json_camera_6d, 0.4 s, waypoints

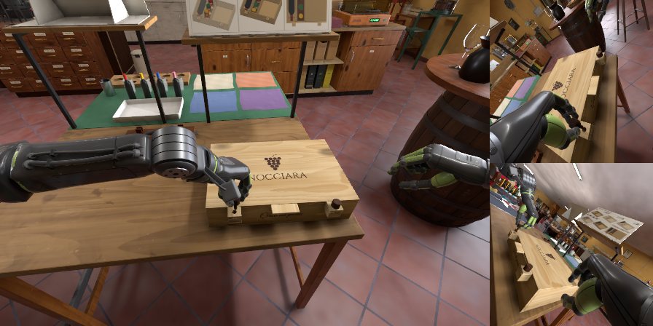R 369 34 510, -44 38 81, -65 -76 0, 14, tips 15 26 124, 15 67 126, 6 43 74, -10 40 66, -21 39 60. L -24 84 505, 0 74 67, -68 49 -54, 12, tips 16 -34 124, 25 -61 125, 6 -61 125, -10 -43 56, -22 -42 51. Base. Head -6 42. Camera 545, 0 -74 -67
{"right": {"position": [0.369, 0.034, 0.510], "rotation": [-0.621, 0.522, -0.585, -0.646, -0.763, 0.004], "gripper": 0.014, "thumb": [0.015, 0.026, 0.124], "index": [0.015, 0.067, 0.126], "middle": [0.006, 0.043, 0.074], "ring": [-0.010, 0.040, 0.066], "little": [-0.021, 0.039, 0.060]}, "left": {"position": [-0.024, 0.084, 0.505], "rotation": [0.730, 0.460, -0.506, -0.684, 0.491, -0.540], "gripper": 0.012, "thumb": [0.016, -0.034, 0.124], "index": [0.025, -0.061, 0.125], "middle": [0.006, -0.061, 0.125], "ring": [-0.010, -0.043, 0.056], "little": [-0.022, -0.042, 0.051]}, "base": [0.000, 0.000, 0.000], "head": [-0.103, 0.734]}

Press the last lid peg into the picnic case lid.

{"right": {"position": [0.369, 0.035, 0.510], "rotation": [-0.621, 0.522, -0.585, -0.646, -0.764, 0.004], "gripper": 0.015, "thumb": [0.015, 0.026, 0.124], "index": [0.015, 0.067, 0.126], "middle": [0.006, 0.043, 0.074], "ring": [-0.010, 0.040, 0.066], "little": [-0.021, 0.040, 0.060]}, "left": {"position": [-0.027, 0.088, 0.508], "rotation": [0.730, 0.447, -0.517, -0.683, 0.492, -0.540], "gripper": 0.000, "thumb": [0.019, -0.061, 0.113], "index": [0.021, -0.046, 0.119], "middle": [0.005, -0.045, 0.117], "ring": [-0.010, -0.043, 0.056], "little": [-0.021, -0.042, 0.051]}, "base": [0.000, 0.000, 0.000], "head": [-0.103, 0.734]}
